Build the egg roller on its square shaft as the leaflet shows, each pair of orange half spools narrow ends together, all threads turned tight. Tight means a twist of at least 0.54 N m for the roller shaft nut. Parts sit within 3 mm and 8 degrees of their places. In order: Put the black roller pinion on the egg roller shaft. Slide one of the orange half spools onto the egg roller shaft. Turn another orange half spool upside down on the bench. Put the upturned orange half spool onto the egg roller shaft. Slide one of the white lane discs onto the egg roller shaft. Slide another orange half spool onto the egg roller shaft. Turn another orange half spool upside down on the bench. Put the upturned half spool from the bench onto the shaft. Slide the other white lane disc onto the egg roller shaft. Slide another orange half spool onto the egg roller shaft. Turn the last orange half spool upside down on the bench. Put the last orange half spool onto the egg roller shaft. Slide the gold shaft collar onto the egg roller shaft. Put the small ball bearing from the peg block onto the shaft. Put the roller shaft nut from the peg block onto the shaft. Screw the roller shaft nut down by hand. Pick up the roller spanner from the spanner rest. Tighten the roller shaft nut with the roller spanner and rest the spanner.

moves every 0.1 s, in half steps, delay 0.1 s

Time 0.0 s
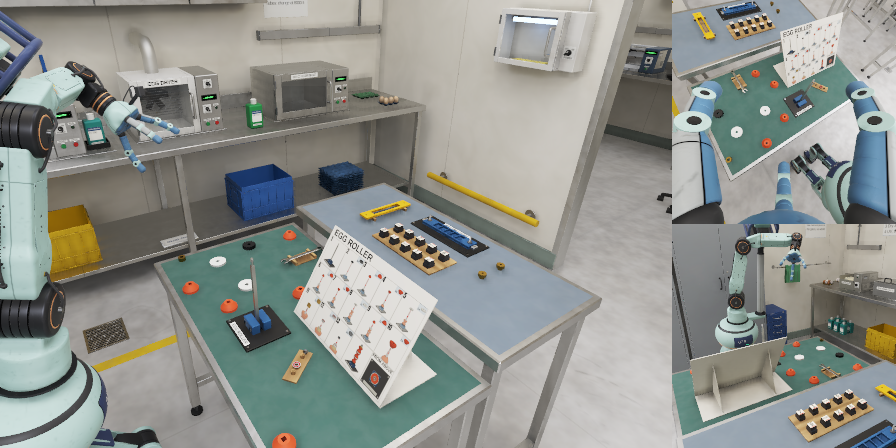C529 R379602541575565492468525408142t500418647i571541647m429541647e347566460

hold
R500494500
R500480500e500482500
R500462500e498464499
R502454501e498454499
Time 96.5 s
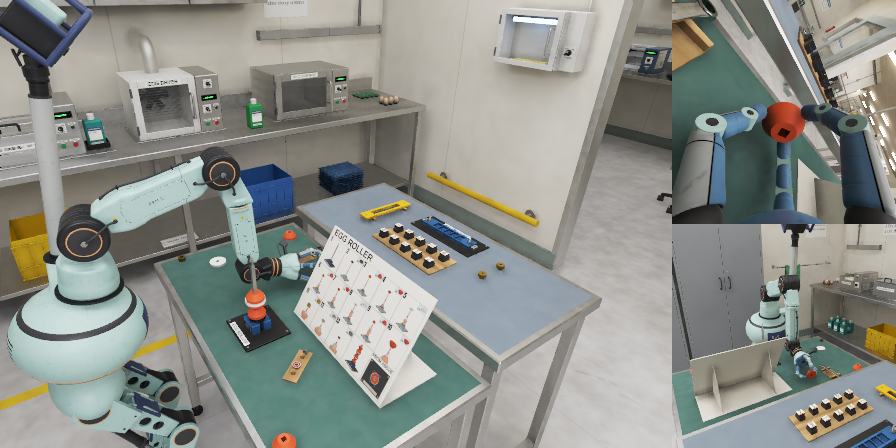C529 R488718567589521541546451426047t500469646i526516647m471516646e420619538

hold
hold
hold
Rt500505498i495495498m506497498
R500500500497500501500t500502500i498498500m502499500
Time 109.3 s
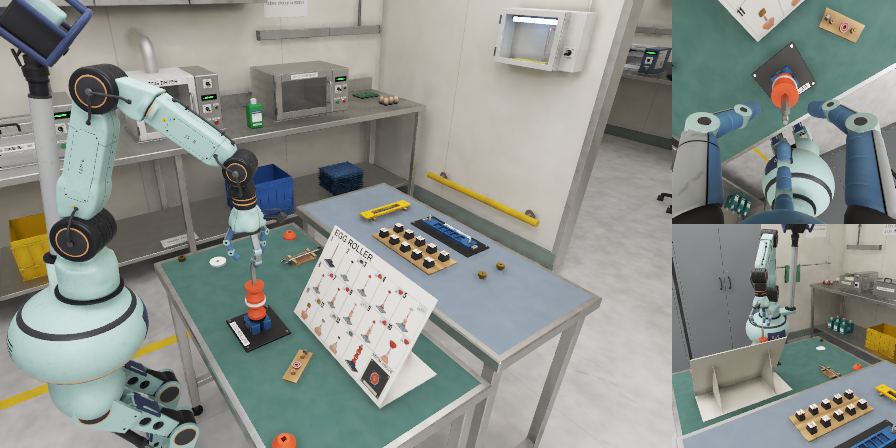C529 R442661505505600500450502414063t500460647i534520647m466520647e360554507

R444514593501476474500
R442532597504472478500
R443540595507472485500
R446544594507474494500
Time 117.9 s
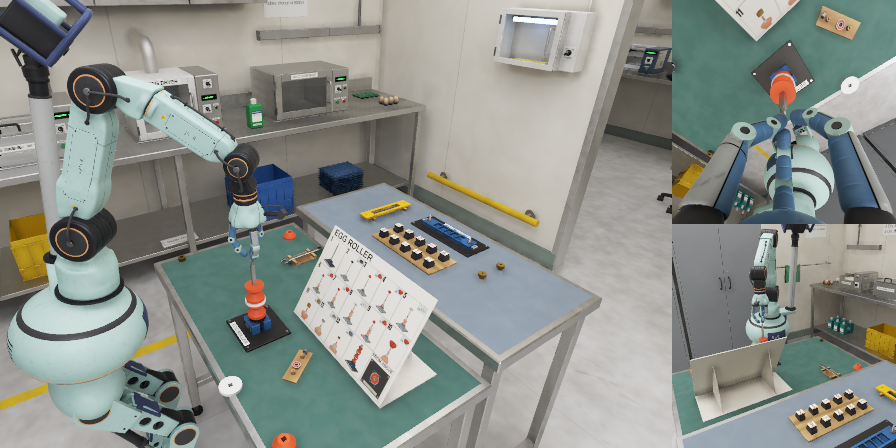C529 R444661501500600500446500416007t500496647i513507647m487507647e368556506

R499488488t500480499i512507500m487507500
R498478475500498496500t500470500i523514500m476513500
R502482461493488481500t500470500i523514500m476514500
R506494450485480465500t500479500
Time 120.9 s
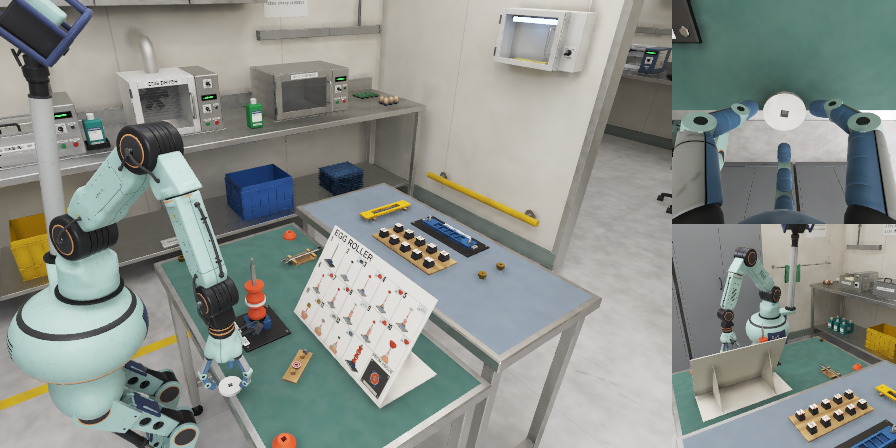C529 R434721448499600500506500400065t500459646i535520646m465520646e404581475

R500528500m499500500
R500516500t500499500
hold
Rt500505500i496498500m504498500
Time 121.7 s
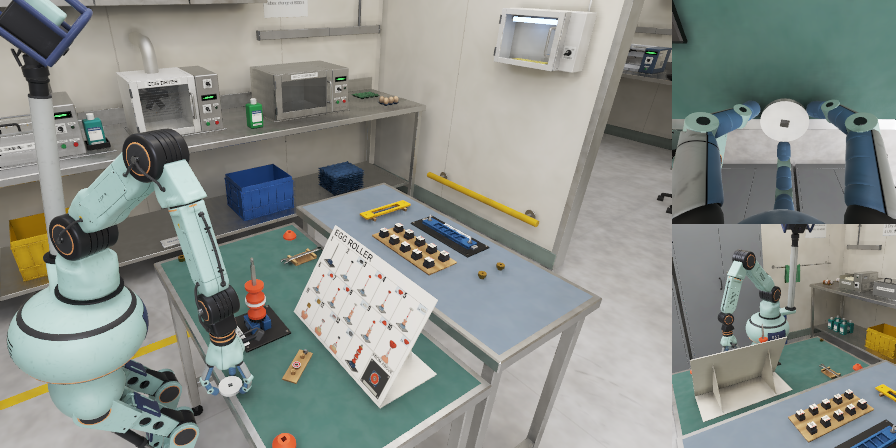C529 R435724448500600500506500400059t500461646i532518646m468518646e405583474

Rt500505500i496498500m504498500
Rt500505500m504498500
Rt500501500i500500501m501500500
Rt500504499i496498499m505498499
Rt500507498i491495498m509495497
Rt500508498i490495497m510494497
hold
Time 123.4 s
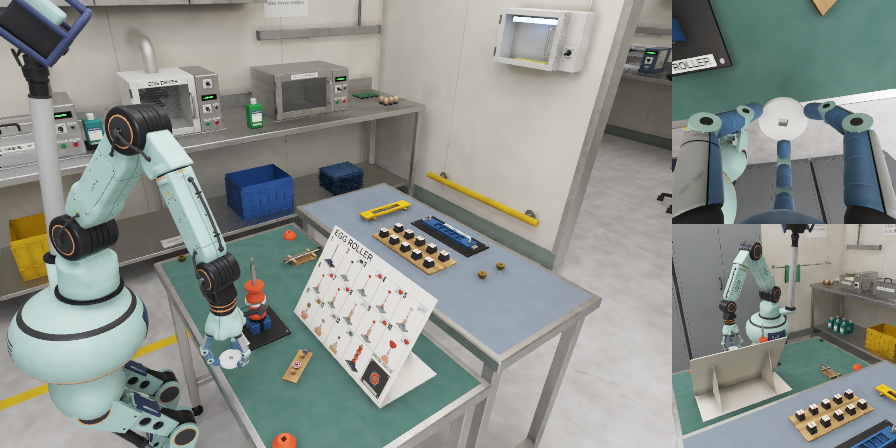C529 R436702456500600500480500402053t500464646i530517646m471516646e393569485

R513422563503558499500
R513424563502556501500
R511424562502556501500
R511422562502558501500
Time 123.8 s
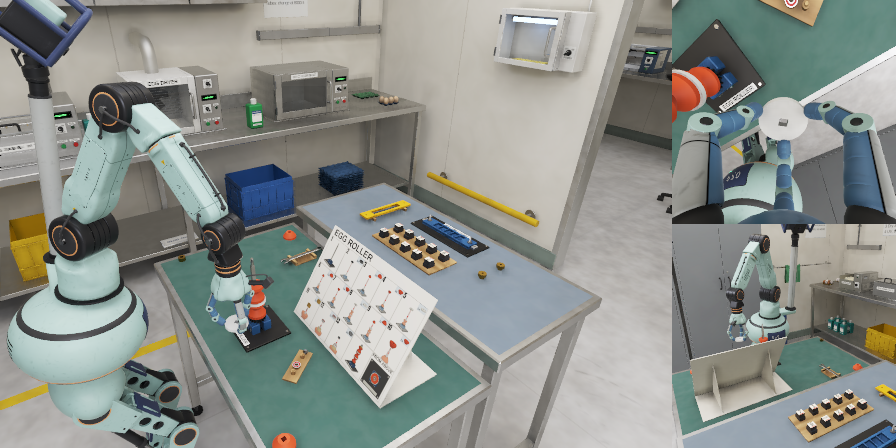C529 R439685469501600501441501419053t500464646i530517646m471516646e381561496

R511422562502556501500
R514424561502556501500
R513424563502556501500
R512426565501554503500
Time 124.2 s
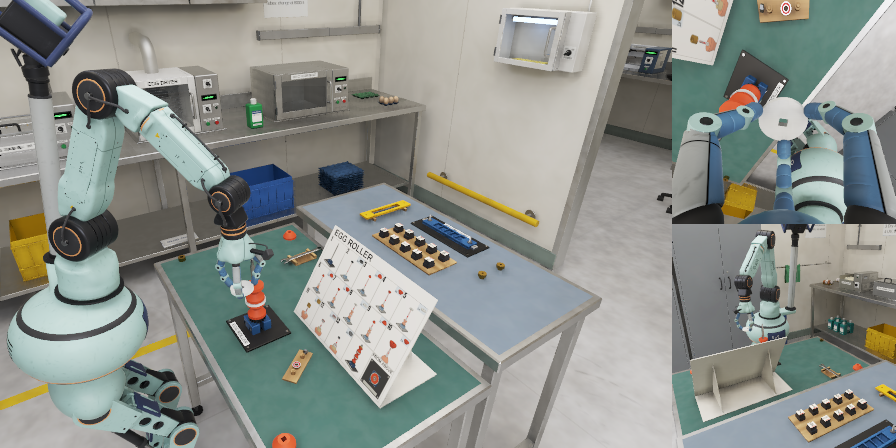C529 R441668483500600500413501450053t500464646i530517646m471516646e371557502

R514446575499544502500
R517470583500534500500
R515490568502518501500
R508502544502506501500
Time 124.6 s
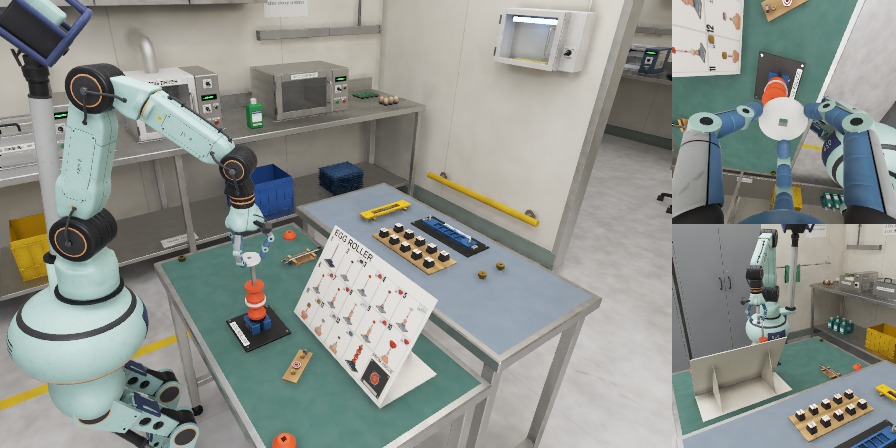C529 R444660499500600499404499473053t500464646i530517646m471516646e368556506

R503506521
hold
hold
hold
R500502500
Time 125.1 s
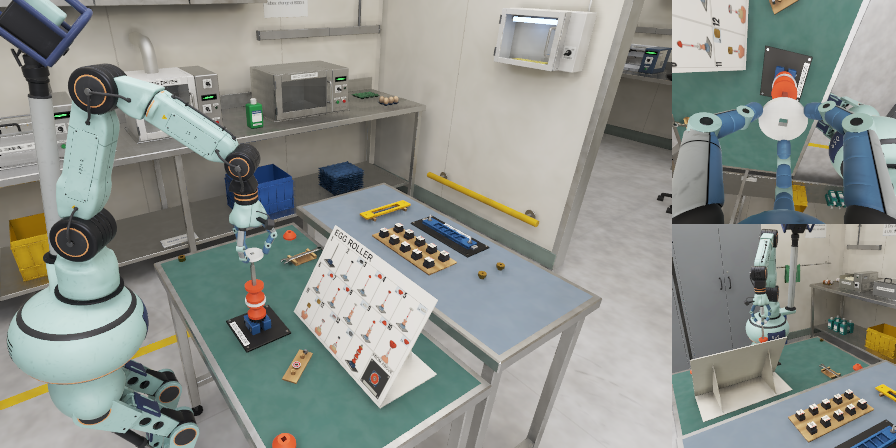C529 R444661501500600500404499474053t500464646i530517646m471516646e368556506

R497504501
R497504501501500498500
R497504501
R497506501
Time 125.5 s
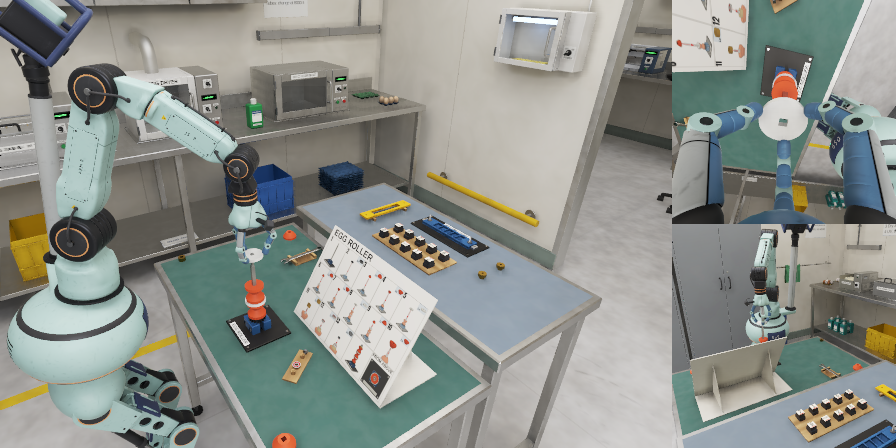C529 R444661502500600500404500474053t500464646i530517646m471516646e368556506

R497508501
R500510500
R500512500
R500512500
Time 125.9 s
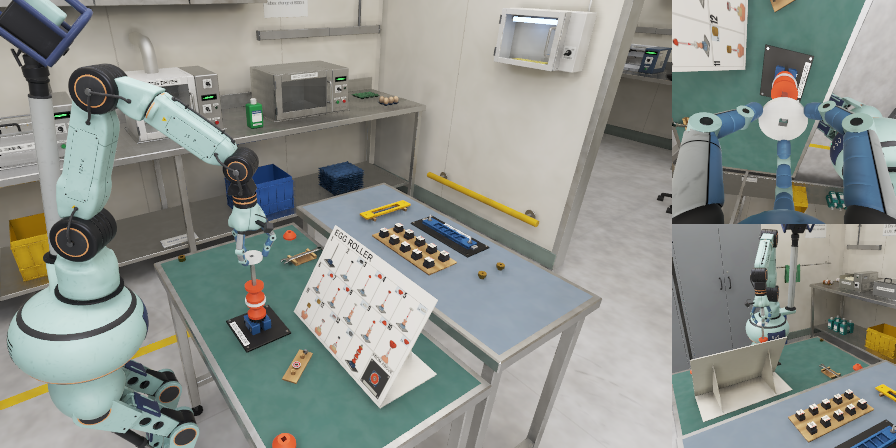C529 R444664502500600500404500474053t500464646i530517646m471516646e369556506

R500510500
R500510500
R500510500
R500510500
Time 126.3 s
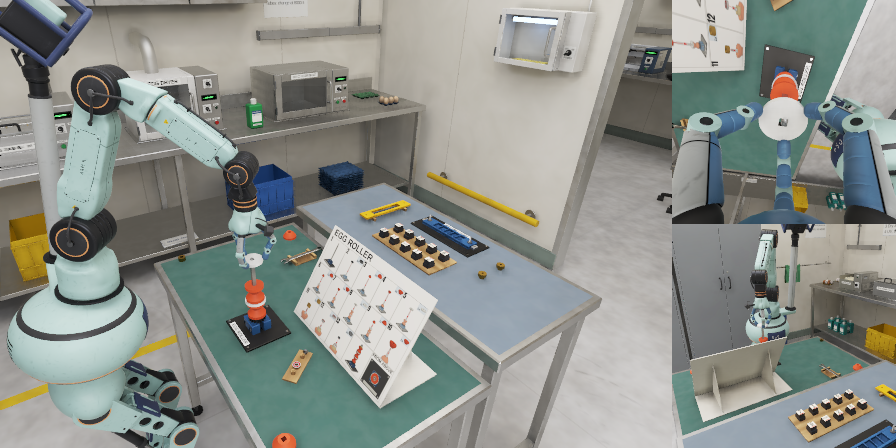C529 R444666502500600500404500474053t500464646i530517646m471516646e370557506

R500512500
R500512500
R500510500
R500508500
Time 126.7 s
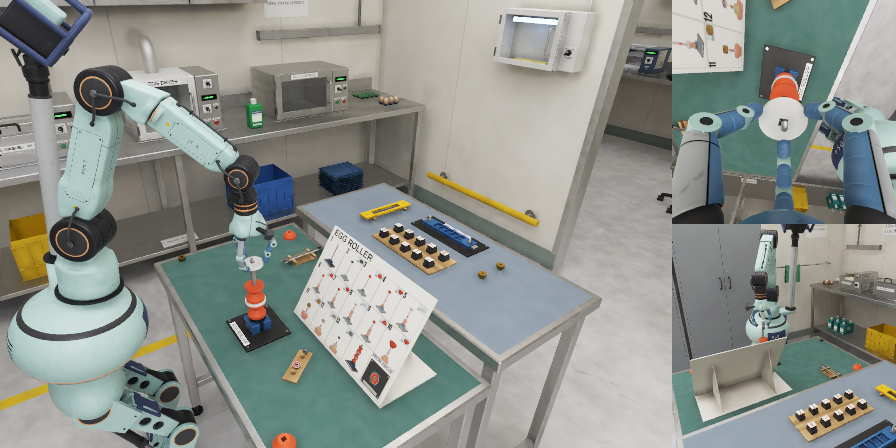C529 R444668502500600500404500474053t500464646i530517646m471516646e371557506

hold
hold
hold
R502516501
R502536501
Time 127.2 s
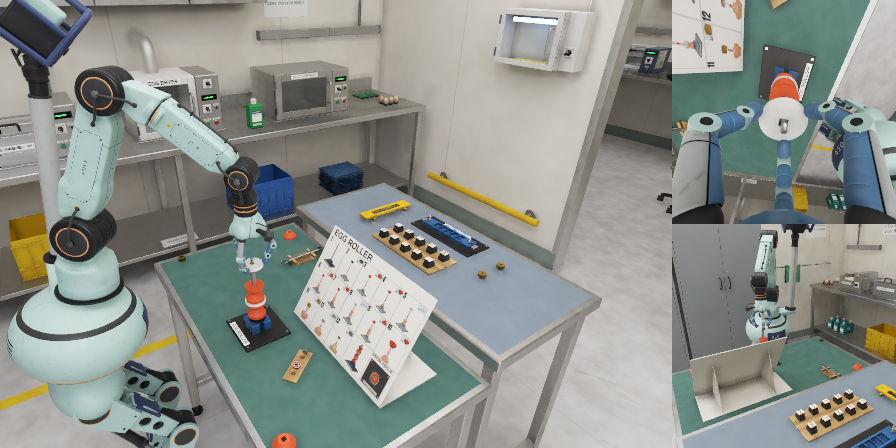C529 R444669502500600500404500474053t500465646i530517646m471517646e372557506

R502550501
R502556501
R502552501i491493498
R502542501
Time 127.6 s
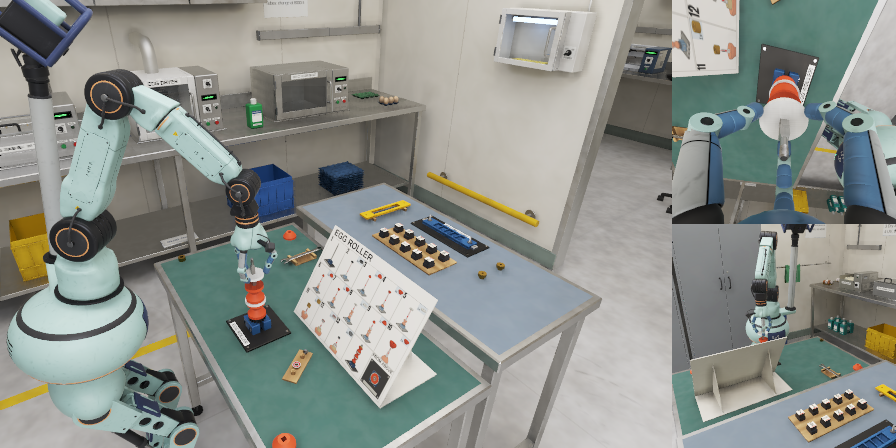C529 R444680502500600500404500474052t500465646i530518646m471517646e379560506

R500524500i491493497
hold
hold
hold
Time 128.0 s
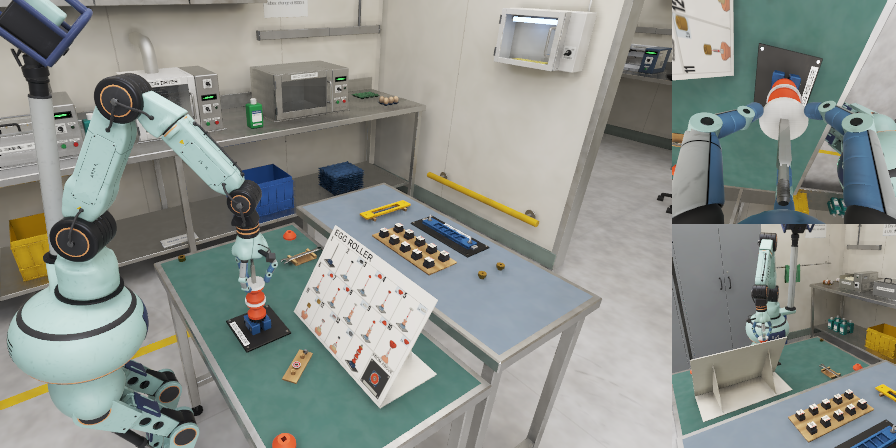C529 R444684502500600500404500474052t500465646i530517646m471517646e381561506

Rt500503500i495497499m505497499
Rt500501500i500500501m501500500
Rt500498500i502501500m498501500
Rt500496500i503502500m496502500
Rt500494500i505503500m493503500
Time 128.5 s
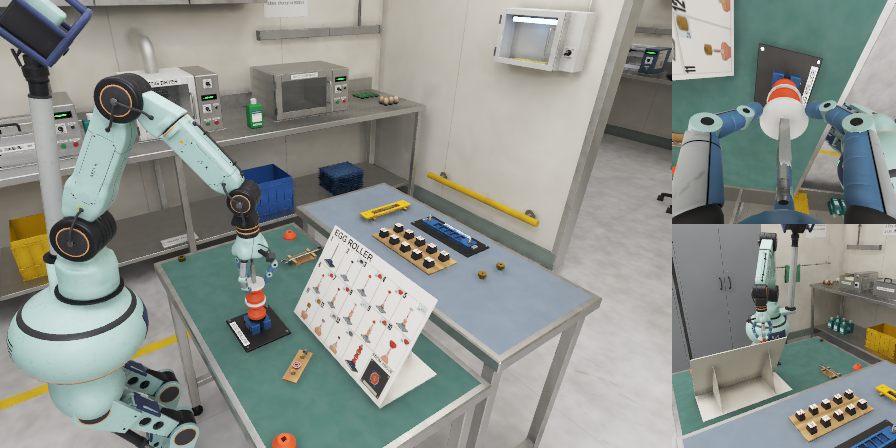C529 R444684502500600500404500474056t500463647i532518647m470518647e381561506

Rt500496500
hold
hold
hold
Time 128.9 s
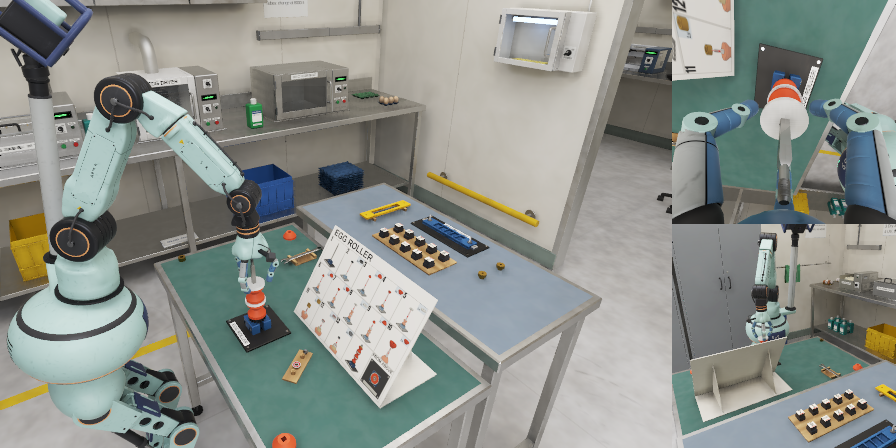C529 R444684502500600500404500474067t500459647i536521647m464521647e381561506

hold
R500492500
R500482500
R500460500
R500436500
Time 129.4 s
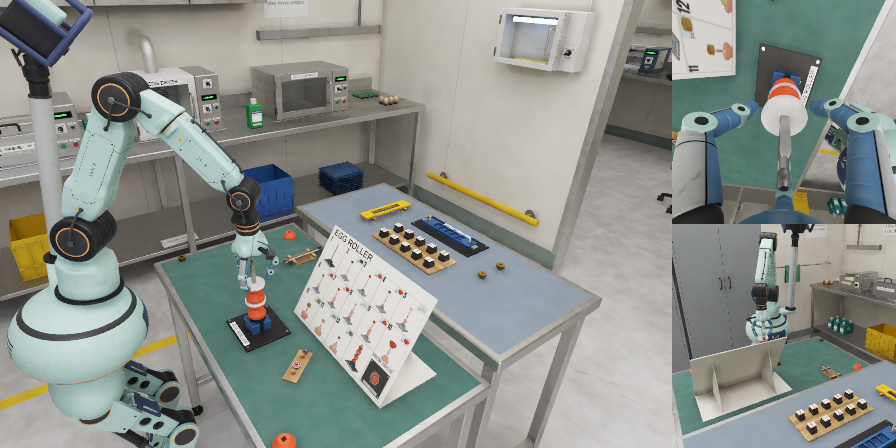C529 R444680502500600500404500474067t500459647i536521647m464521647e378560506

R499412497t500502499i497498499m503498499
R502396492499498497500t500506499i492495498m507496498
R508422468494492484500t500501500i498499500m502499500
R516482432486480467500t500504500i494497499m505497499
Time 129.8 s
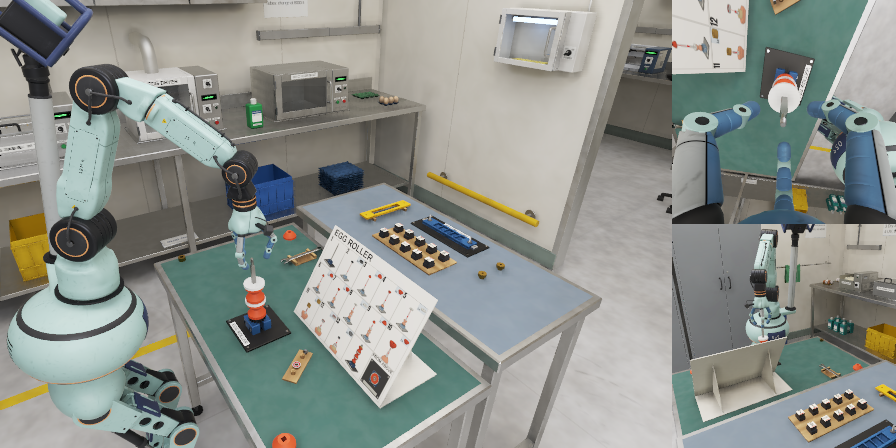C529 R445661499506600499404505471057t500462646i531518646m468519646e365555506

R522532409480474458500t500499501i502501501m498501501
R526546406474472455500
R527548404468470459500
R525550403463472465500i502501500
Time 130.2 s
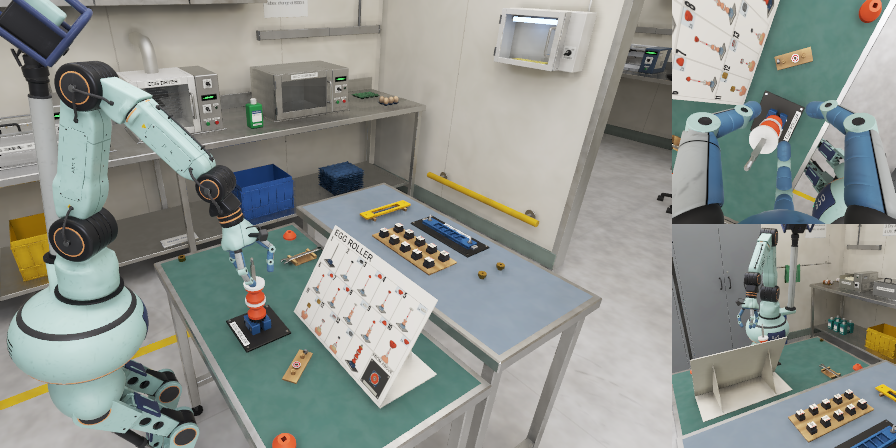C529 R451669478537592487418526449060t500462647i533519647m467519646e364555504

R526554400463474474500
R529554399466476487500
R531554391470476499500
R530550388473480510500
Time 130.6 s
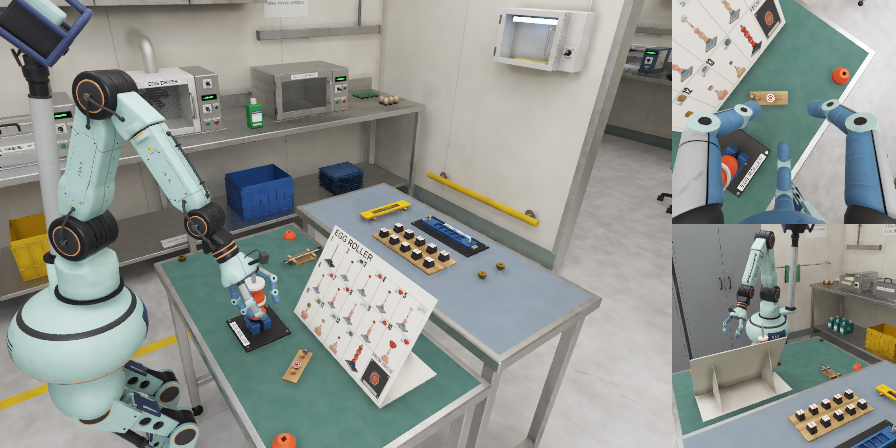C529 R458680457550583474432519429061t500462647i534519647m466519646e378559497

R525542408480484515500
R516528441490490513500
R507516461495496511500
R505510469498498510500
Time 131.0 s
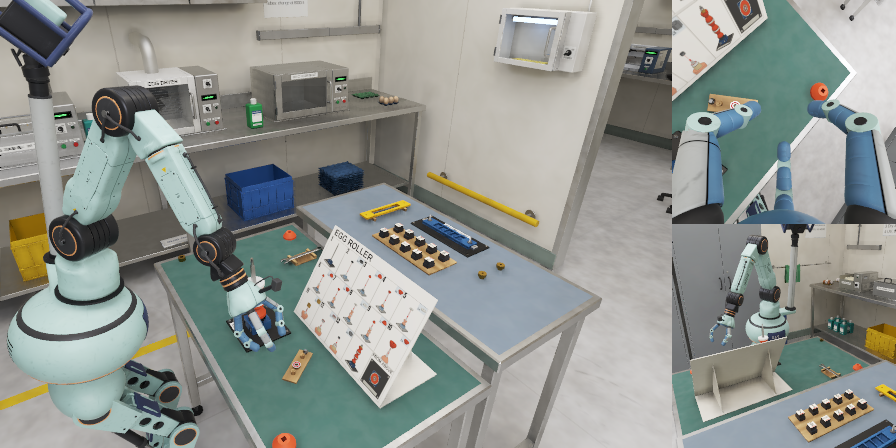C529 R462687443544585470437506423061t500462647i534519647m466519646e388565490

R506510472500496509500
R508512473500496509500
R508512473500496509500
R507512475500496509500
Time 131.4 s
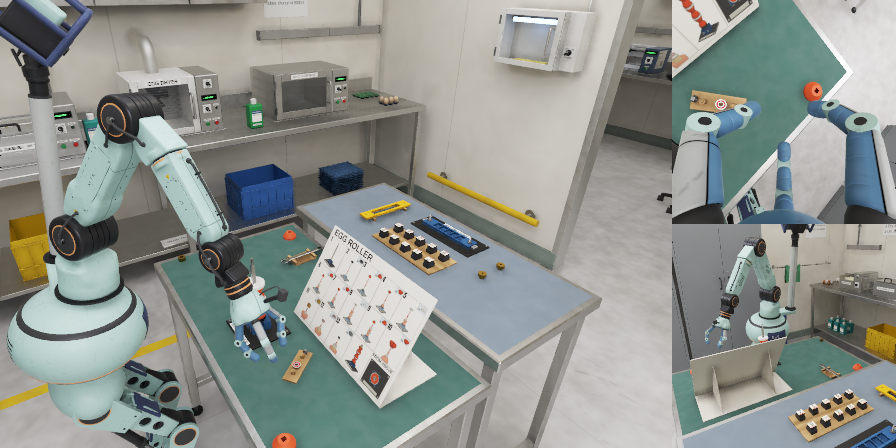C529 R463689438539588471438501421061t500462647i534519647m466519646e391568487

R510514469501494512500
R517526444508492526500
R528538416515488540500
R533544405520484542500
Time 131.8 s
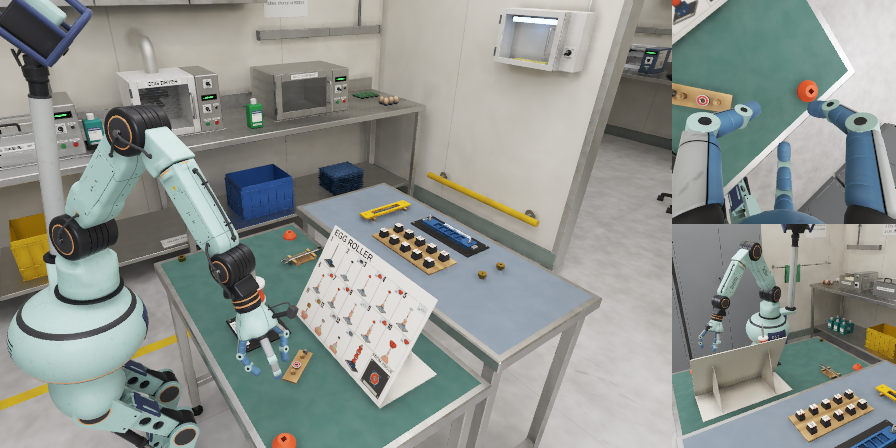C529 R467695426523595479444495417061t500462647i534519647m466519646e399576477

R529544410524482538500
R521552426524482529500
R519562440521484521500
R512556464514490513500
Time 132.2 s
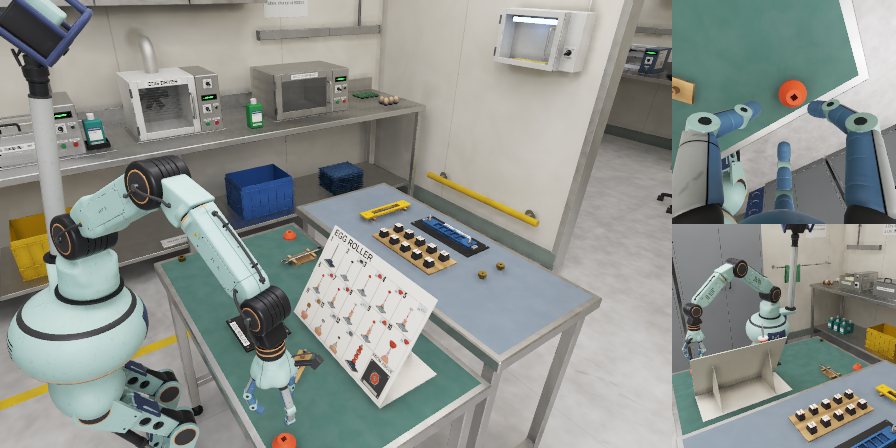C529 R471706410502600498456499410061t500462647i534519647m466519646e411600459

R505542485
R502522496
hold
hold
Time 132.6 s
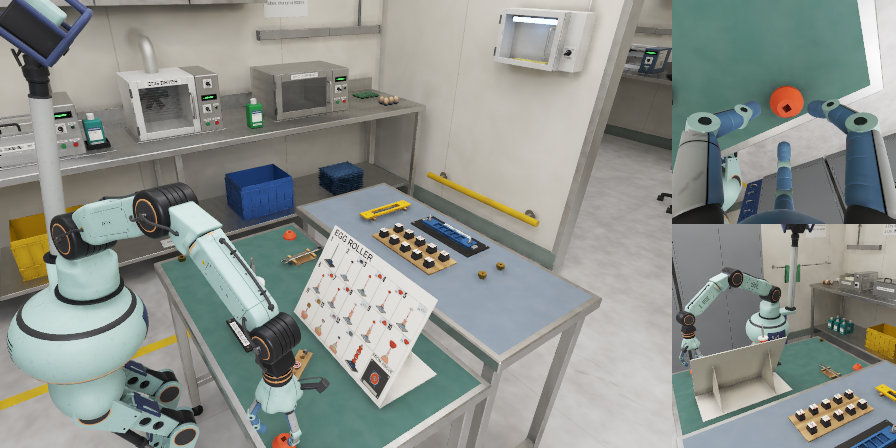C529 R472712408500600500458500409061t500462647i534519647m466519646e413606456

R505516498501502498500
R508532497501506498500
R508542497
R505544498498502499500
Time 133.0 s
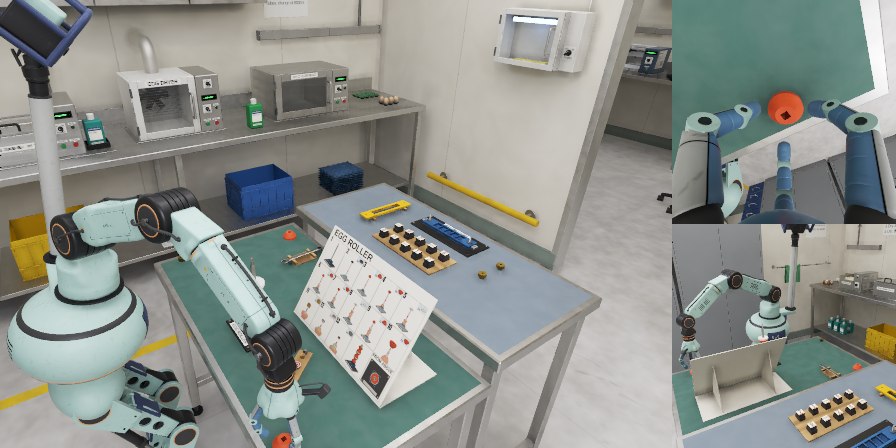C529 R473718408500600501455501410061t500462647i534519647m466519646e414610455

R503542499
R503532499
R500520500
R500508500
